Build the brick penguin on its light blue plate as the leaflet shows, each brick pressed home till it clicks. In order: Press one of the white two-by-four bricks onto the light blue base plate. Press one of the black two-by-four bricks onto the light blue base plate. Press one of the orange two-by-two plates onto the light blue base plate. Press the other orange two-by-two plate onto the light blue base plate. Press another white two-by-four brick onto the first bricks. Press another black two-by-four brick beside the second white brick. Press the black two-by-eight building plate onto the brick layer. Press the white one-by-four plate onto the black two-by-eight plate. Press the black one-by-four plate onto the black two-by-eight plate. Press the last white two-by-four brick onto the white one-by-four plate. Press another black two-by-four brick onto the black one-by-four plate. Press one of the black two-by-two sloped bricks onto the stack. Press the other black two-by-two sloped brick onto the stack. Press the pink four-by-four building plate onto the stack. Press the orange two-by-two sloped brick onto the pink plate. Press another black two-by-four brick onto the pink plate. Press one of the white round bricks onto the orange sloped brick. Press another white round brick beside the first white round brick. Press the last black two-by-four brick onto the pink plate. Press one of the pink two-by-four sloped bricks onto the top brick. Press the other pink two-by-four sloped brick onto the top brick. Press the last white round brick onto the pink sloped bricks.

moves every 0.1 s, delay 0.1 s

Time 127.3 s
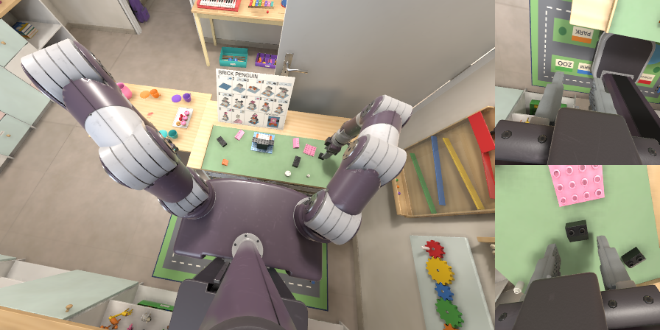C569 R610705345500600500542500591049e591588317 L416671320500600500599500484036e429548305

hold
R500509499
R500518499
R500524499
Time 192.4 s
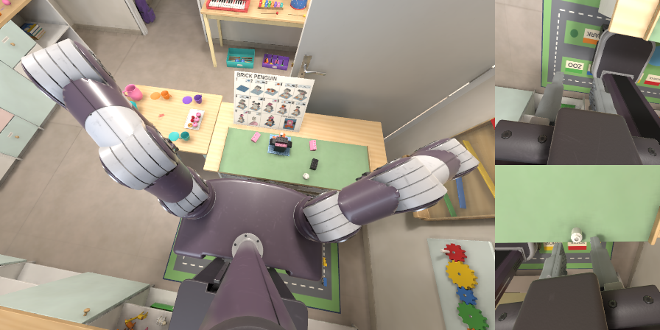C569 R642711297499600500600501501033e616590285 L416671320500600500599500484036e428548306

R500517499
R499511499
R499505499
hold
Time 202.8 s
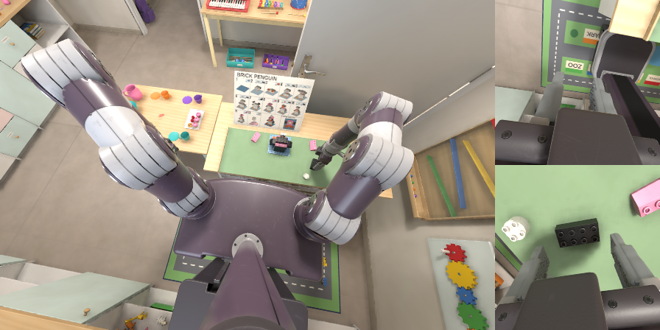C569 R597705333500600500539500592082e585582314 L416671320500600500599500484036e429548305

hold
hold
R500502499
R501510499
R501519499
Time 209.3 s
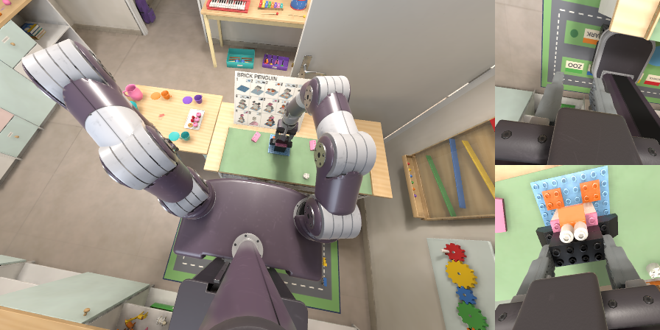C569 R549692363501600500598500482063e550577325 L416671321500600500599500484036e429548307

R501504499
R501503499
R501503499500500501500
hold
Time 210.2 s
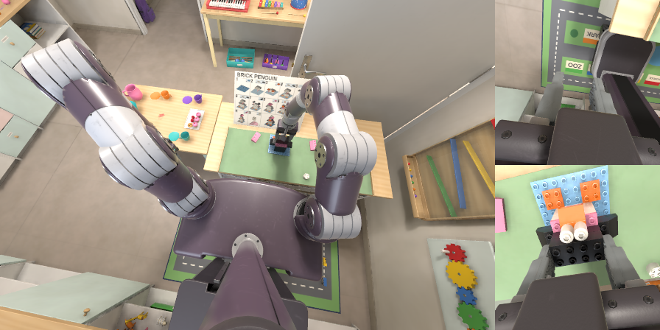C569 R549692362500600500598500482062e549577324 L416671320500600500599500484036e429547305

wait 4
R501501499500500500511
hold
hold
R500495499
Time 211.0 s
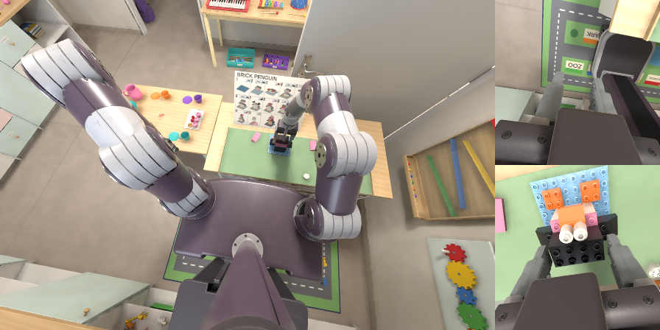C569 R549692362500600500598500482073e549577324 L416671320500600500599500484036e429547305

R500486499
R506479499500505501500
R516476499500513501508
R527483500500521500500
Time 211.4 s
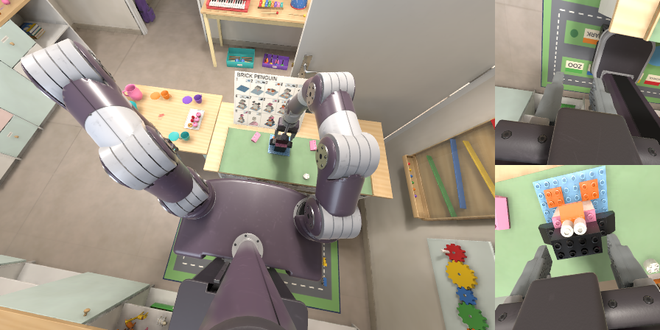C569 R552684362500600500596500474082e552571321 L416671320500600500599500484036e429547305

R536494501500527500500
R540505501500530500500
R540511502500531500500
R539516501500532499500
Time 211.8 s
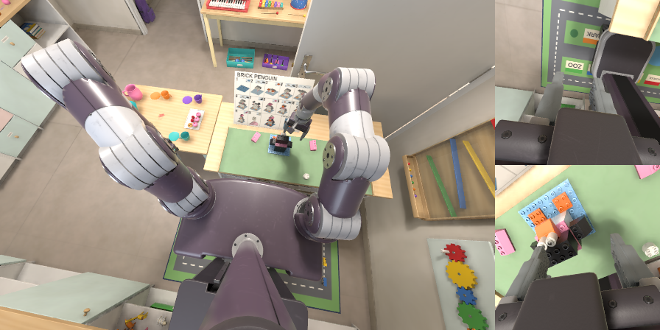C569 R565683362499600500581501442081e561571321 L416671320500600500599500484036e429548305

R537519501500531499500
R536522501500531499500
R535523501500531500500
R535525501500532500500
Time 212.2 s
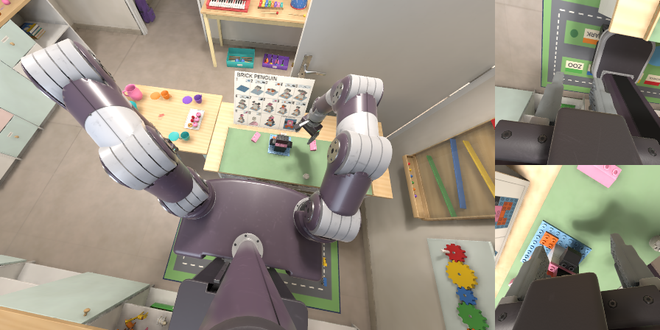C569 R580691363500600500547500412081e571580323 L416671320500600500599500484036e429547305

R535525501500531499500
R532522501500529499500
R528519501501525499500
R523516501501518499500
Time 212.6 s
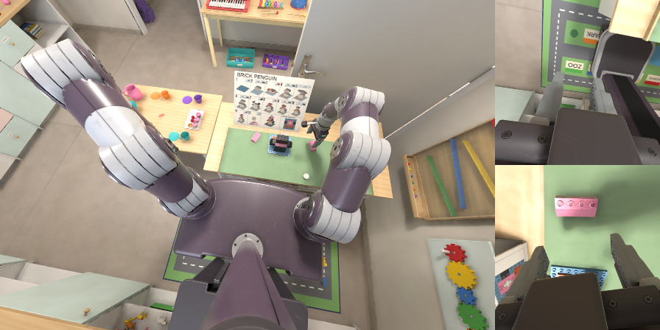C569 R593700364499600499505499400081e579590324 L416671320500600500599500484036e429547305

R518514500
R512509500
hold
hold
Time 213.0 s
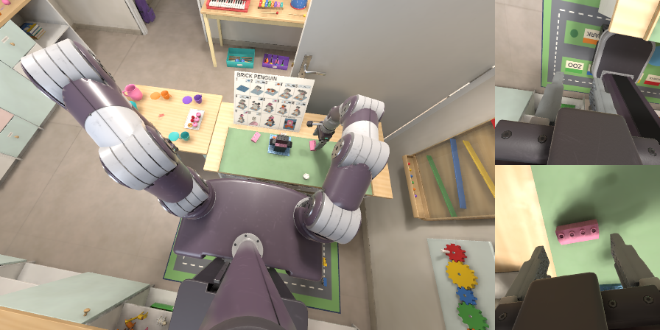C569 R600705364500600500494500400081e582595323 L416671320500600500599500484036e429547305

hold
hold
R500503499
R500511499
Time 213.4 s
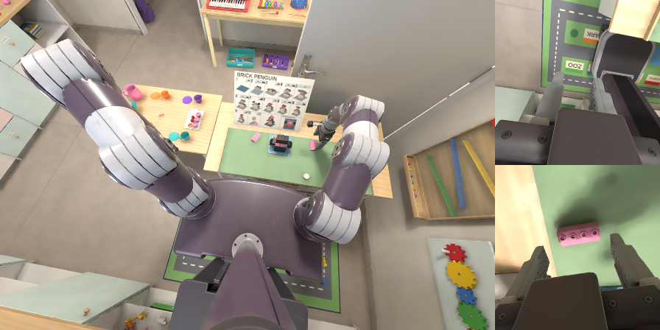C569 R600705364500600500494500400081e582595324 L416671320500600500599500484036e429547305

R500519498
R500524498
R500523498
R500517499
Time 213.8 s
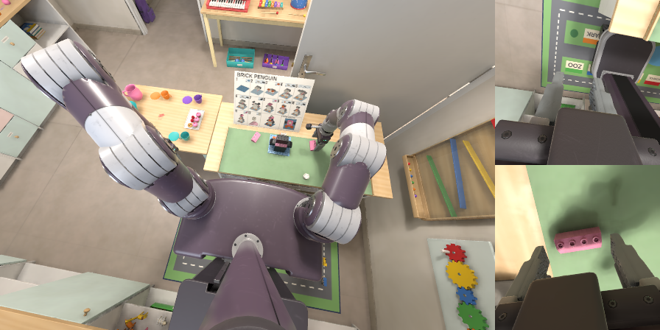C569 R600714363500600500494500400081e582602324 L416671320500600500599500484036e429547305

R500509499
R500504500
R500502499
hold
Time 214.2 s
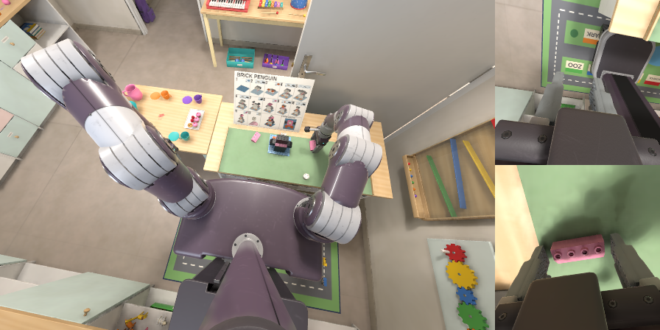C569 R600716364500600500494500400081e582605324 L416671320500600500599500484036e429547305

R500500499500501500460
R500500499500501500460
R500501499500500500460
R500501499500500500490
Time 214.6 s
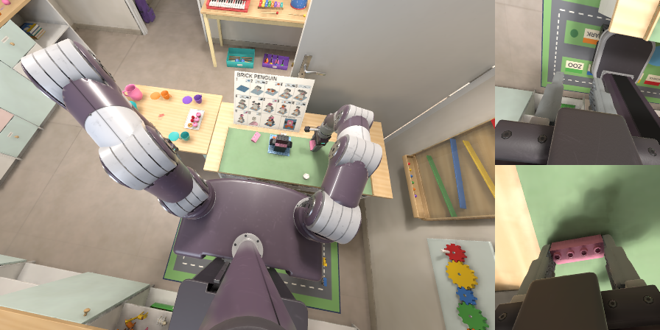C569 R600716364500600500494500400062e582605324 L416671320500600500599500484036e429547305

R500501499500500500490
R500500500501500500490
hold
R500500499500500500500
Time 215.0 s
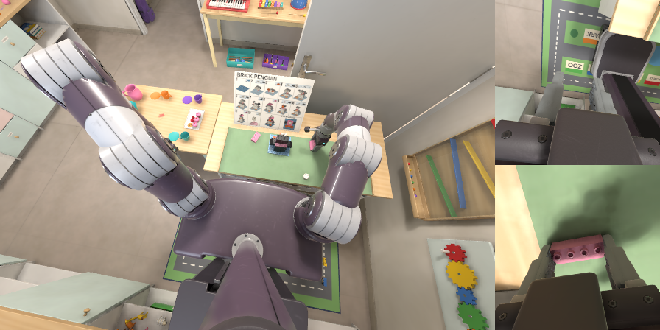C569 R600716364500600500494500400062e582605324 L416671320500600500599500484036e429547305

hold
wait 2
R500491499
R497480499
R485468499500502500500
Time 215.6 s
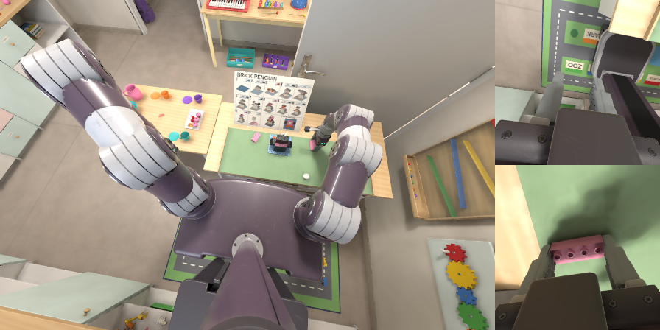C569 R600713363500600500494500400062e582600324 L416671320500600500599500484036e429547305

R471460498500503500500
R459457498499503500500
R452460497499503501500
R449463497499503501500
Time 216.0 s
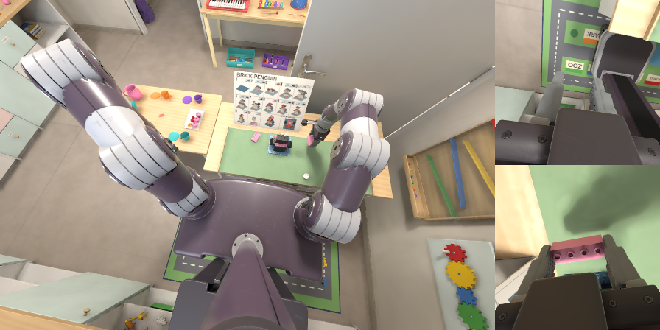C569 R587697363501600501490501400063e572582323 L416671320500600500599500484036e429548305

R447465497499504501500
R444473497499504501500
R442482497499503501500
R445491497499503501500
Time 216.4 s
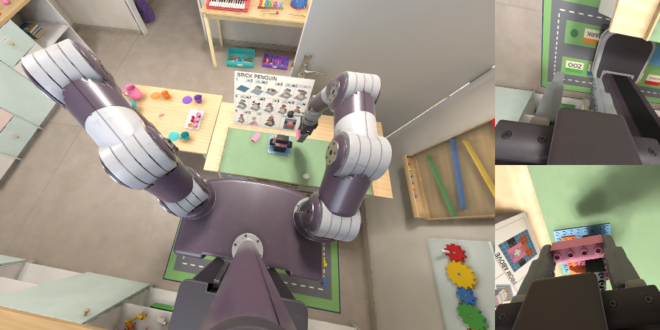C569 R565684363501600501485501401062e557571321 L416671320500600500599500484036e429548305

R452497497
R465502497500501501500
R478504498
R490503499
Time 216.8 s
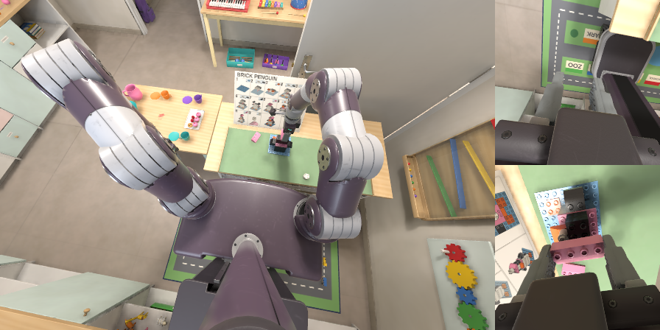C569 R547683362500600500483500401062e548570321 L416671320500600500599500484036e429548305

R497502499
hold
hold
R501504499500501500500
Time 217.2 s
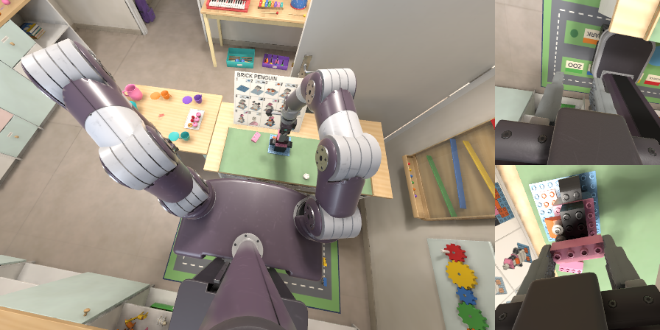C569 R546683362500600500483500402062e548570321 L416671320500600500599500484036e429548305

R501507498
R501509498
R500509499
R501506498
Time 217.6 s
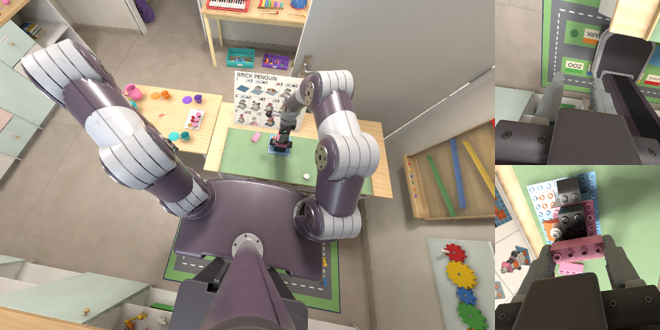C569 R546686362500600500482500402062e548573322 L416671320500600500599500484036e429548305

hold
R503503498
R503503499
R502503500
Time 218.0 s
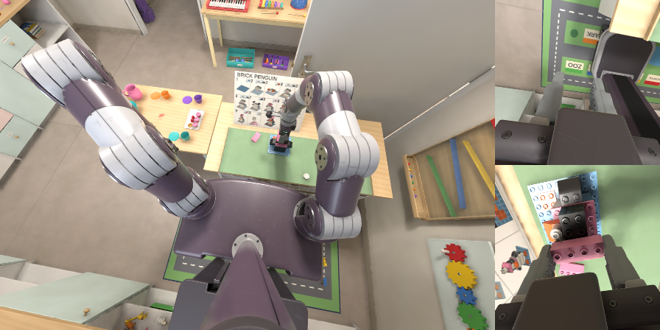C569 R546687363500600500482500402062e548573322 L416671320500600500599500484036e429548306

R501502500
R500501499
R500502498
R500505497
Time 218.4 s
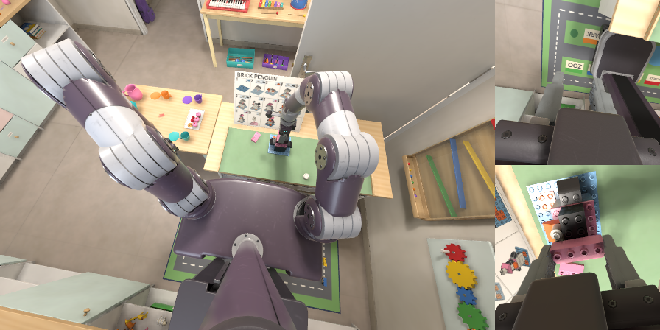C569 R546687362500600500482500402062e548573322 L416671320500600500599500484036e429547305

R501509497
R501512496499500500500
R501514496
R502513496
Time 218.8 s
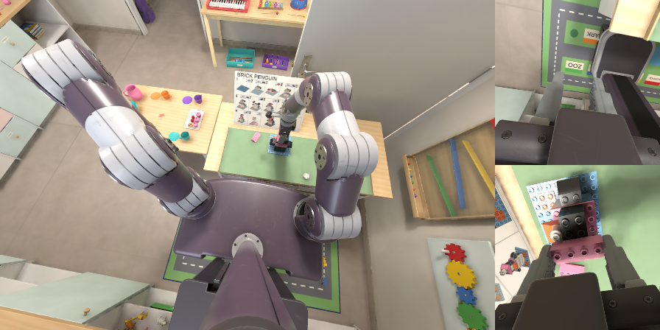C569 R546688363500600500482500402062e548574324 L416671321500600500599500484036e429548306

hold
R501508497
R501504498
R501503498
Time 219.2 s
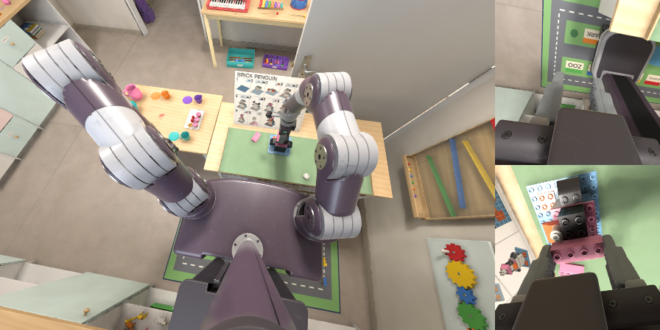C569 R546687363500600500482500402062e548573323 L416671320500600500599500484036e429548306

R501503498500500500500
hold
hold
R501501499
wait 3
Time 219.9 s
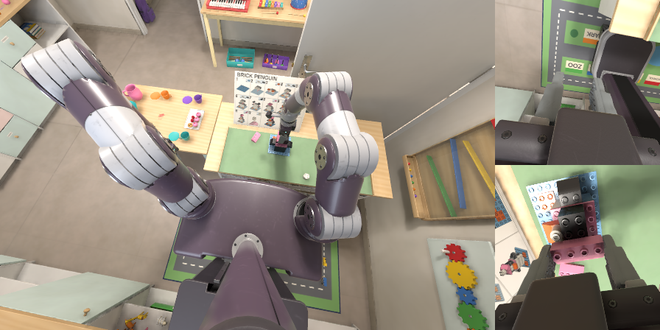C569 R546687362500600500482500402062e548573322 L416671320500600500599500484036e429547305

R501501499500500500511
hold
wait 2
R500500499
R501495499
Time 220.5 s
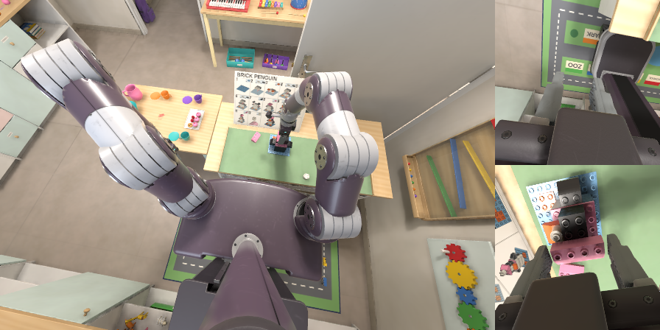C569 R546687362500600500482500402073e548573322 L416671320500600500599500484036e429547305

R500488499
R492485503500503500500
R480488508500506500508
R470505514500509500500
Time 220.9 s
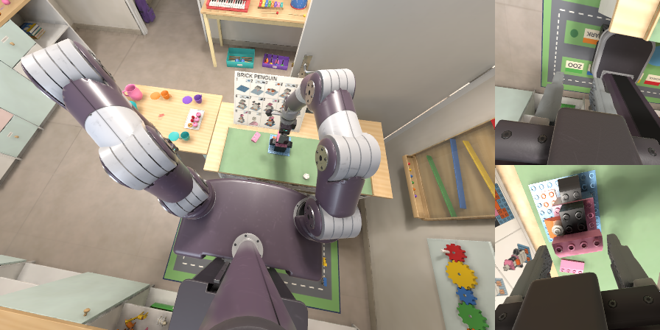C569 R543682364500600500479500402073e545570321 L416671320500600500599500484036e429547305

R463525518500511500500
R460538519500512500500
R461540519501512501500
R465536516501511501500
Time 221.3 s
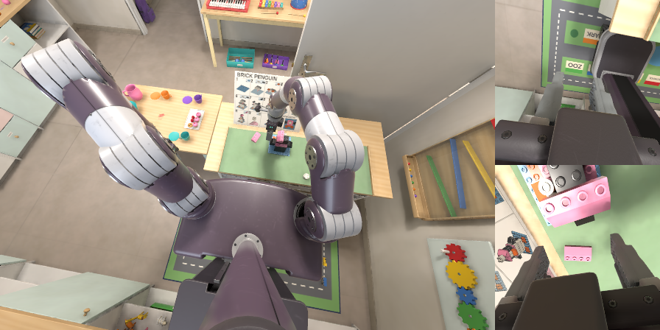C569 R526694372501600499462500407081e536586326 L416671320500600500599500484036e429547305

R471531513501509501500
R479523509501505501500
R486516506
R493508503
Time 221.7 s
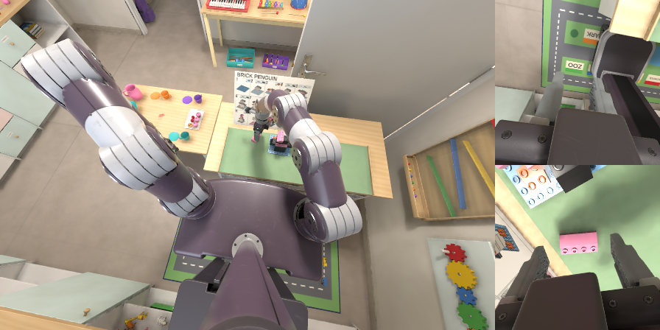C569 R517704376500600499454499411081e530599328 L416671320500600500599500484036e429547305

R498503501
R500501500501500500500
R501501499
hold
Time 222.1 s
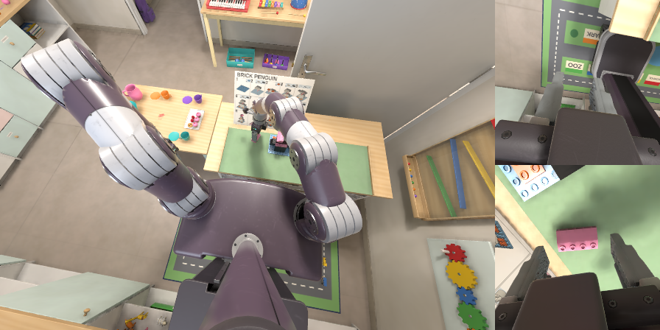C569 R516705377500600500455500411081e530600328 L416671320500600500599500484036e429547305

hold
hold
R499510501500504500500
R497520502500507500500
R496525502500506500500
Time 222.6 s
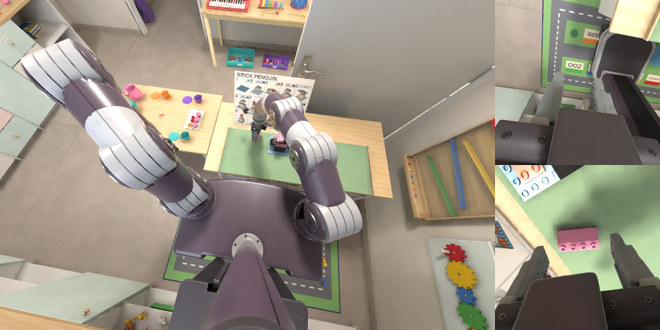C569 R516707378500600500451500413081e529605329 L416671320500600500599500484036e429547305

R497522502501505500500
R498517501
R499510500
R500505499
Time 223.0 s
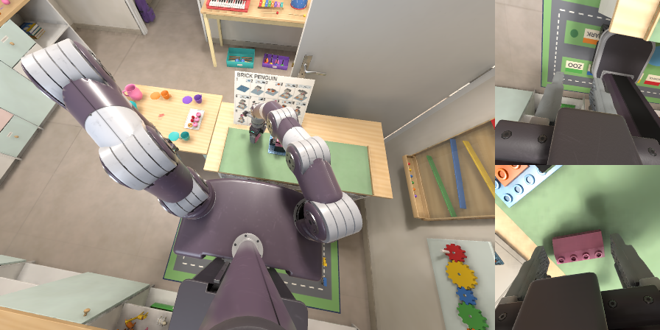C569 R514715378500600500446500416081e529613328 L416671320500600500599500484036e429547305

hold
hold
R501501499500500501460
R501501499500500500460
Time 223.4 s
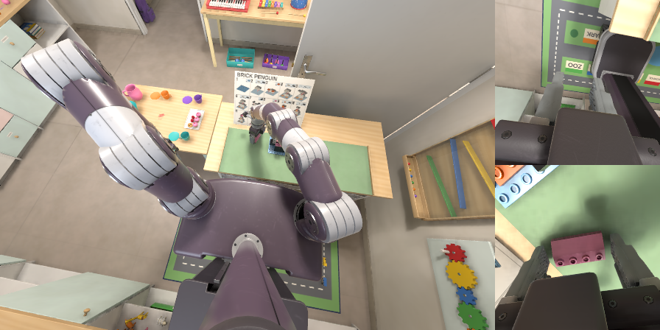C569 R514716378500600500446500416081e529613328 L416671320500600500599500484036e429547305

R501500499500500500460
R501500499500500500490
R501500499500500500490
R501501499500500500490
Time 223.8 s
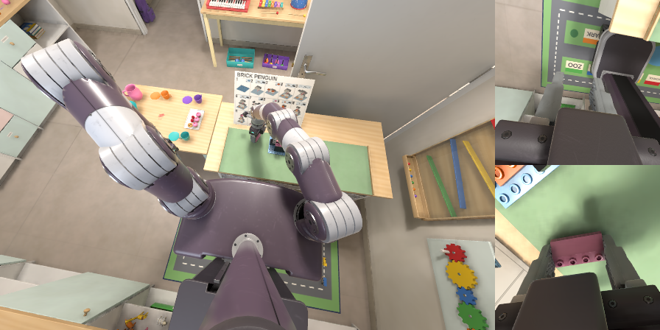C569 R514716378500600500446500416062e529613328 L416671320500600500599500484036e429547305

hold
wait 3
R501492499500499500500
R502482498500498500500
R509468495500495500500
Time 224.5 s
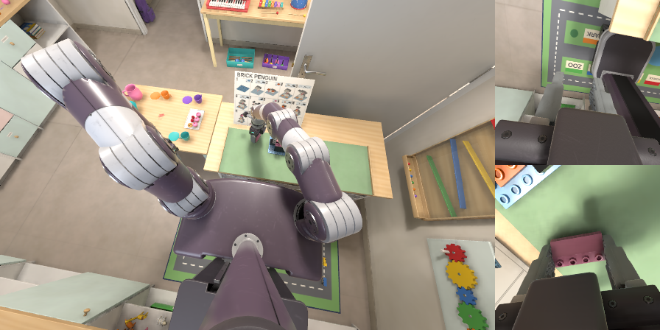C569 R514714379500600500447500415062e529609328 L416671320500600500599500484036e429547305

R518458491500492500500
R527453488499490500500
R533454485499489500500
R536455483499488500500
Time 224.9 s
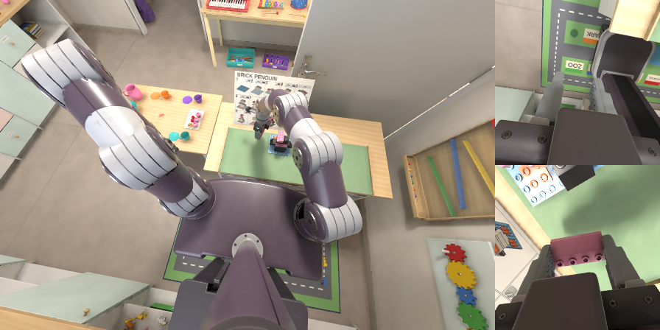C569 R522697375500600501458501409062e535587327 L416671320500600500599500484036e429547305

R538457482499488499500
R543465480499489499500
R545476479498489499500
R544488480499490500500
